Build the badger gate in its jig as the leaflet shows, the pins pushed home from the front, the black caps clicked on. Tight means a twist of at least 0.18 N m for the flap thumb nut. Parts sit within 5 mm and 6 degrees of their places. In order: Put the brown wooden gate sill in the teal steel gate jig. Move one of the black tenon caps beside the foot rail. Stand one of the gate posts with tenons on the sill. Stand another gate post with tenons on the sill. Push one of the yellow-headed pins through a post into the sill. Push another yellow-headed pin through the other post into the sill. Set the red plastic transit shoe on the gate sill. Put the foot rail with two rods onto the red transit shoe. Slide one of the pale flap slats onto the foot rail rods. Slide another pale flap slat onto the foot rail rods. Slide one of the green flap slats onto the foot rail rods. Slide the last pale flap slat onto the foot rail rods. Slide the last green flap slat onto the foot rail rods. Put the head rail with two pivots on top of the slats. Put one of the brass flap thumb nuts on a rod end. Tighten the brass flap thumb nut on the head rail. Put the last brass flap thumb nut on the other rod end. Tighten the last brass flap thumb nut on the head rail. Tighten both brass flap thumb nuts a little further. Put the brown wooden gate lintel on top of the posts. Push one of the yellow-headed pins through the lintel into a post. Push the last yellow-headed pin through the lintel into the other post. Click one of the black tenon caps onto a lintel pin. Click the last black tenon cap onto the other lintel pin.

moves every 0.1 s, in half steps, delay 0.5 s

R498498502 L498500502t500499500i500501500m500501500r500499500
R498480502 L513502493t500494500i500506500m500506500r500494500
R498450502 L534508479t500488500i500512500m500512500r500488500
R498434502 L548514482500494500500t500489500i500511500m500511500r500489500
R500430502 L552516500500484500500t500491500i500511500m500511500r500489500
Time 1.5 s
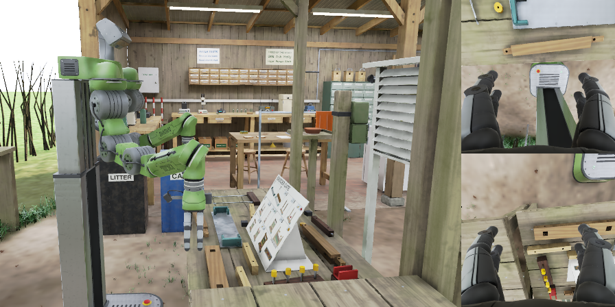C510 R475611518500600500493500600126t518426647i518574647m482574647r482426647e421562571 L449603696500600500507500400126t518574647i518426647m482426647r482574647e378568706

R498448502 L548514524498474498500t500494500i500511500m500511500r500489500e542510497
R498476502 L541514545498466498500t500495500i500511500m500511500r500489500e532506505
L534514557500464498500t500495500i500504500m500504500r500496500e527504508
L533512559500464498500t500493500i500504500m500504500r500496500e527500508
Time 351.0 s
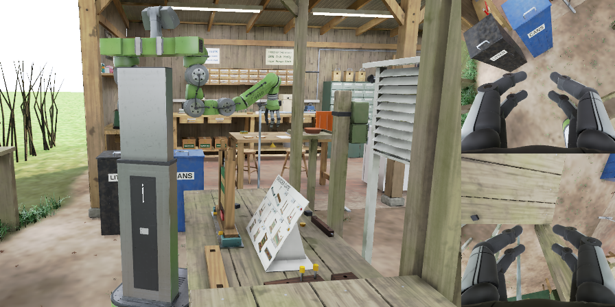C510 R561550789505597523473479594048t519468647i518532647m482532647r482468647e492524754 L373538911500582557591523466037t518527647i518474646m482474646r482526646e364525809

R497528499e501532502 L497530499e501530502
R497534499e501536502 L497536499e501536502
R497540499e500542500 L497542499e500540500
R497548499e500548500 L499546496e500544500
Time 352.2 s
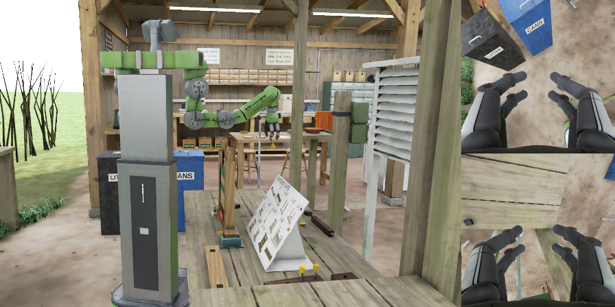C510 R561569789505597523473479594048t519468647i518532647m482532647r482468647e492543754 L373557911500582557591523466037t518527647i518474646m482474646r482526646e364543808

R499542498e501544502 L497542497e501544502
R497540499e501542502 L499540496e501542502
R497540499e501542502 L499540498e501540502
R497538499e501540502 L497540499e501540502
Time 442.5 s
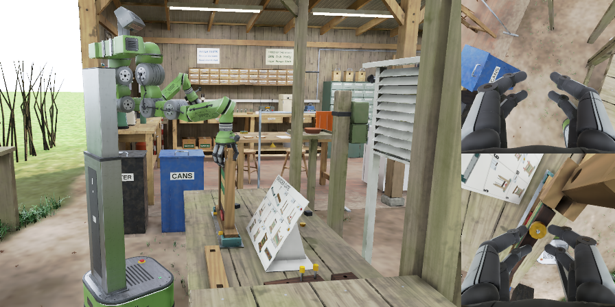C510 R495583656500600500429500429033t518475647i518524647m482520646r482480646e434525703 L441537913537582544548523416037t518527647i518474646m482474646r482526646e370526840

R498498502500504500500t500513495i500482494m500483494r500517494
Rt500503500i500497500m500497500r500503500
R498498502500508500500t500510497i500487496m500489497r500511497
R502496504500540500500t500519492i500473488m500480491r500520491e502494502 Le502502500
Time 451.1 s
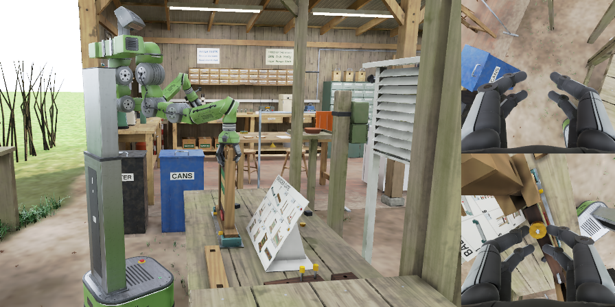C510 R499583657500600500401500512026t518479647i518521646m482516645r482485645e437529702 L442537913537582544548523416037t518527647i518474646m482474646r482526646e370526840

R494498497500464500500
R496498500500490500500
Rr500499500
R498498500
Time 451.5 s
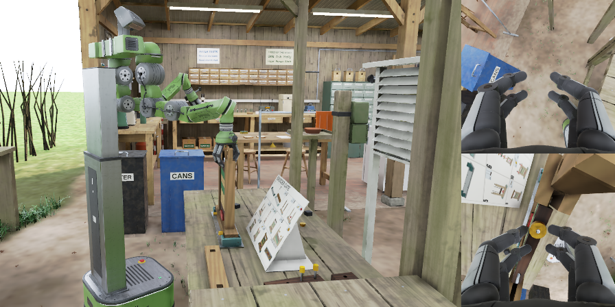C510 R496583657500600500419500442032t518476647i518524647m482521646r482479646e434527703 L441537913537582544548523416037t518527647i518474646m482474646r482526646e370526840

Rt500505500i500495500m500495500r500504500
R498498500498502500500
hold
R496498500500502500500t500507498i500489497m500490497r500510497
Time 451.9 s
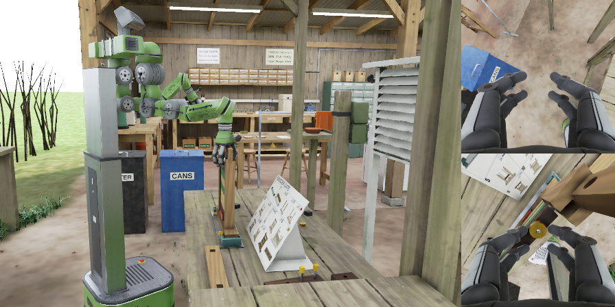C510 R495583656500600500436500423033t518476647i518524647m482524646r482477646e434525702 L442537913537582544548523416037t518527647i518474646m482474646r482526646e370526840

R498498502500524500500t500517493i500475489m500476490r500523490
R505498506500560498500t500524488i500466482m500469483r500531484
R509498507500584498500t500519491i500473487m500483491r500517492
R511496507500594500500t500515495i500479492m500493498r500507499
R511496505500596500500t501512497i500484495m500498501r500502501
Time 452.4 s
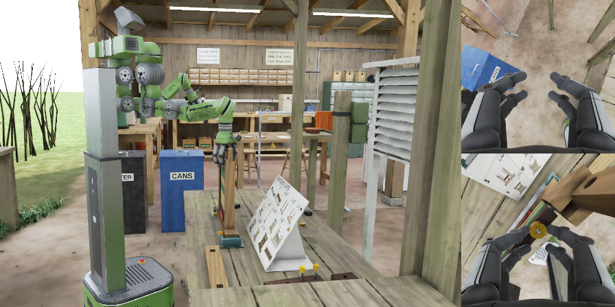C510 R495583656500600499435499424026t518479647i518521647m482520646r482480646e434525703 L442537913537582544548523416037t518527647i518474646m482474646r482526646e370526840

R512496501500596500500t501509497i500487496m500501501r500499501
R512496499500596500500t500507498i500490497m500503501r500496501
R510498497500596498500t500505499i500492498m500505502r500495502 Le498492498
R508498497500576498500t500504499i500493498m500505502r500494502
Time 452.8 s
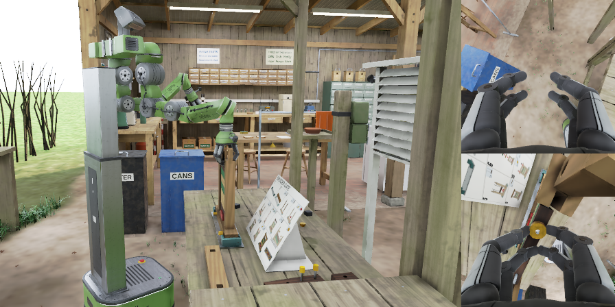C510 R497583657500600500411500454021t518482646i518518646m482505641r482494640e434527703 L442537913537582544548523416037t518527647i518474646m482474646r482526646e370526840

R502498498500536500500i500494499m500505502r500495502
Rt500504499i500495499m500504501r500496501
Rt500503499i500496499m500504501r500496501
hold
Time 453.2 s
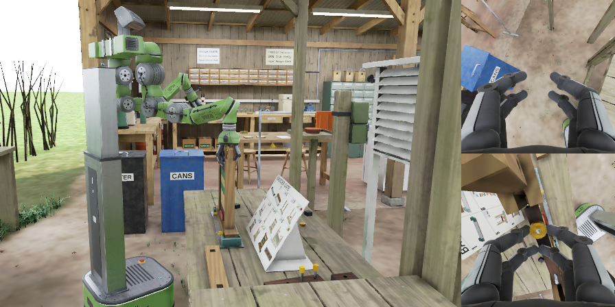C510 R500583657499600500403499524022t519481647i518519647m482507643r482492643e438530702 L442537913537582544548523416037t518527647i518474646m482474646r482526646e370526840

R492498503500478500500t500502499i500498499m500501500r500499500
R486498503500440500500t500501500i500499500m500498500r500502500
R484498504500414500500t500499500i500501500m500499500r500501500
R482498504500404500500t500498500i500502500m500501500r500499500
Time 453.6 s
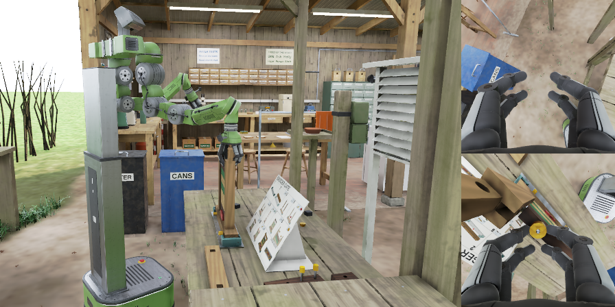C510 R501583657500600500417500556024t518480647i518520647m482513645r482486645e439531701 L441537913537582544548523416037t518527647i518474646m482474646r482526646e369525840

R482498500500402500500t500497500i500503500m500502500r500498500
R482498498500404500500t500497500i500503500m500503500r500497500
R483498494500404500500t500496500i500503500m500507501r500494501
R485498492500402500500t500498500m500508501r500494501
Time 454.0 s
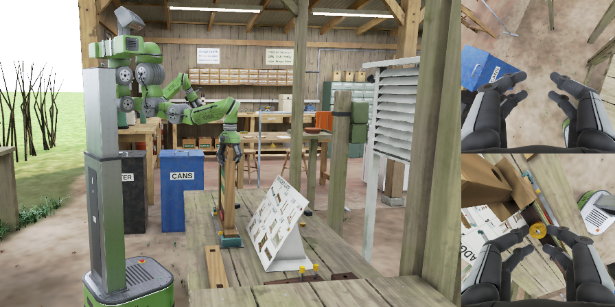C510 R500583657499600500404500529024t518480647i518520647m482514646r482485645e438530701 L442537913537582544548523416037t518527647i518474646m482474646r482526646e370525840

R489498493500424500500r500494501
R494498497500466500500
R496498498500492500500m500502500
hold
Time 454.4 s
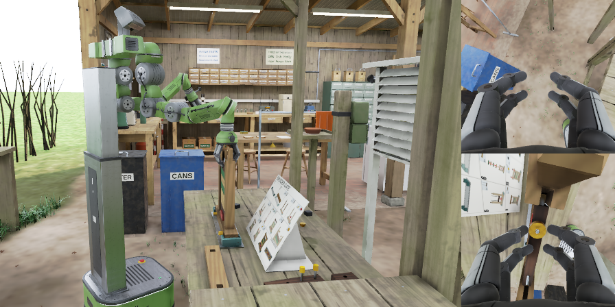C510 R496583657500600499409499458031t518477647i518524647m482516646r482483645e435528703 L441537913537582544548523416037t518527647i518474646m482474646r482526646e370525840

hold
R498498502t500506499i500494499m500495500r500505500
R498496502502502498500m500495500
Rt500502500i500498500m500499500r500501500
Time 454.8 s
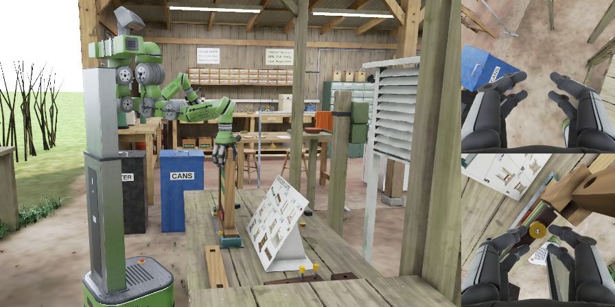C510 R495583656500600499436499423034t518475647i518525647m482523646r482476646e434526703 L442537913537582544548523416037t518527647i518474646m482474646r482526646e370525840

R498498500500510500500t500508497i500488496m500490496r500511496
R502498504500542500500t500518492i500474488m500476489r500525489
R507498507500574500500t500527487i500463480m500465481r500535481
R509498509500590500500t500525488i500465481m500475486r500524486
R511496507500594500500t500523490i500468485m500483492r500516492
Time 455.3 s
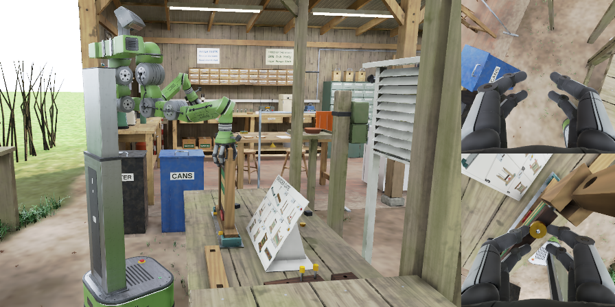C510 R495583656500600500435500424026t518479647i518521647m482520646r482480646e434526703 L442537913537582544548523416037t518527647i518474646m482474646r482526646e370525840

R510496503500596500500t500518493i500474489m500489496r500511496
R510496501500596500500t500515495i500478492m500493498r500507498
R512496499500596498500t500511497i500483495m500498500r500502500
R510498497498590498500t501508498i500487496m500502501r500498501
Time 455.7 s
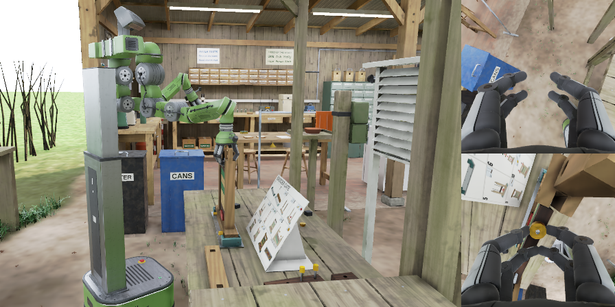C510 R497583657500600500411500454020t518482645i518518645m482505640r482495640e434528702 L442537913537582544548523416037t518527647i518474646m482474646r482526646e370525840

R504498498500558500500t501506498i500490497m500504502r500496502
Rt500505498i500493498m500506502r500494502
Rt500504498i500495498m500506502r500494502
Rt500503499i500496499m500506502r500494502
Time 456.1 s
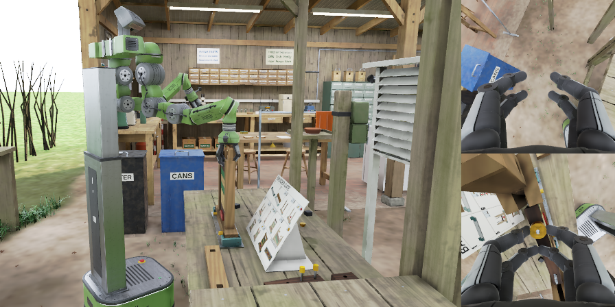C510 R500583657500600500403500524021t518482646i518519646m482506642r482494642e437530702 L442537913537582544548523416037t518527647i518474646m482474646r482526646e370525840

R496498500500494500500t500502499i500497499m500503501r500497501
R492498503500460500500t500501500i500499500m500499500r500501500
R486498505500422500500t500499500i500500499m500497499r500503499
R482498504500406500500i500501500m500498499r500502499
